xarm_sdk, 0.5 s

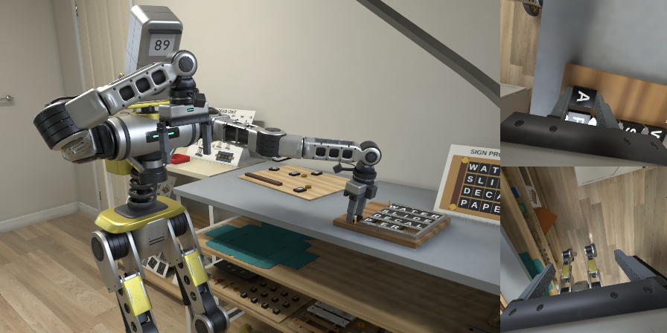R 385 -120 307, 0 0 -100, 0 -100 0, 110. L 534 395 37, -21 0 -98, 2 100 0, 41. Base. Camera 1195 -724 519, -68 69 -24, 71 70 -4
right.set_servo_cartesian([385.2, -120.0, 307.0, -180.0, 0.0, -0.1])
right.set_gripper_position(850)
left.set_servo_cartesian([533.5, 394.6, 37.1, 179.9, -12.2, 179.1])
left.set_gripper_position(317)
base.move(0.0, 0.0, 0.0)

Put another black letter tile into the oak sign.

right.set_servo_cartesian([385.5, -120.0, 306.9, -180.0, 0.0, -0.1])
left.set_servo_cartesian([533.5, 394.7, 35.1, 180.0, -11.9, 179.1])
left.set_gripper_position(433)
